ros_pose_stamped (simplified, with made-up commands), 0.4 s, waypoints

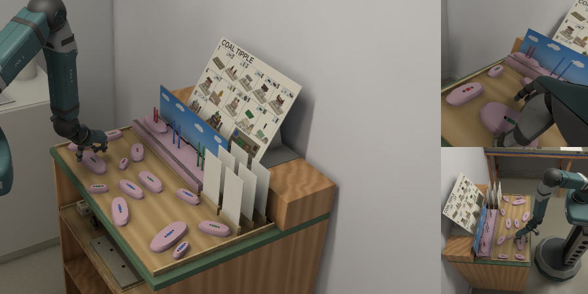R 444 291 48, -4 31 -95, 98 21 3, 51, tips 15 1 124, 15 92 125, 6 43 74. Camera -8 -1338 1161, 42 73 -54, 89 -46 7
pose: {position: {x: 0.4444, y: 0.2909, z: 0.0484}, orientation: {x: -0.620, y: -0.769, z: -0.110, w: 0.113}}
gripper: {position: 0.0514}
thumb: {thumb_x: 0.0151, thumb_y: 0.0013, thumb_z: 0.1245}
index: {index_x: 0.0153, index_y: 0.0921, index_z: 0.1254}
middle: {middle_x: 0.0064, middle_y: 0.0434, middle_z: 0.0742}

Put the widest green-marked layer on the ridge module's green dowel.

pose: {position: {x: 0.4435, y: 0.2904, z: 0.0464}, orientation: {x: -0.619, y: -0.769, z: -0.109, w: 0.113}}
gripper: {position: 0.0472}
thumb: {thumb_x: 0.0151, thumb_y: 0.0063, thumb_z: 0.1245}
index: {index_x: 0.0153, index_y: 0.0871, index_z: 0.1254}
middle: {middle_x: 0.0064, middle_y: 0.0432, middle_z: 0.0745}
